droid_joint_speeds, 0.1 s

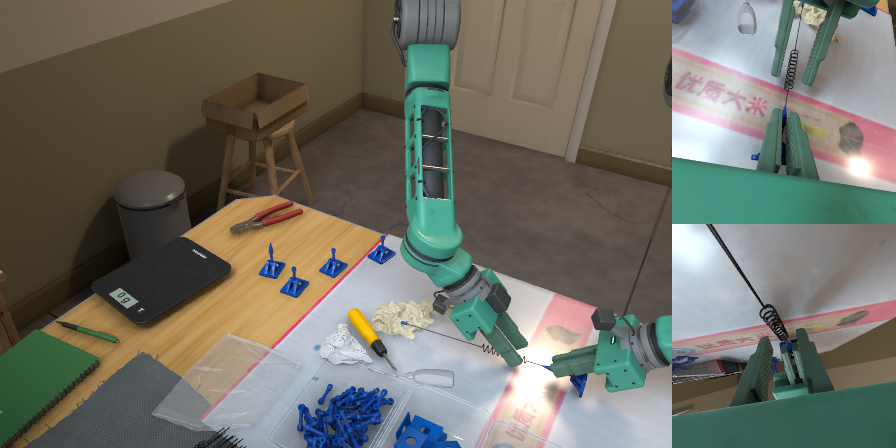R joints -26 21 16 14 74 -55 88, 401 130 744, -1 70 -72, -100 -3 0, 31. L joints 18 17 1 37 76 -94 81, 401 180 741, 2 -76 -65, -100 -3 0, 8. Torso joints 463. Base. Camera 1142 176 1462, -74 -38 -56, -46 89 0

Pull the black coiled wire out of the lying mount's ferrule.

[0.00, 0.01, 0.00, 0.00, 0.00, 0.00, 0.00, 0.70, 0.11, 0.49, -0.27, -0.54, 0.25, -0.07, -0.32, 1.00, 0.000, 0.000, 0.000, 0.00]
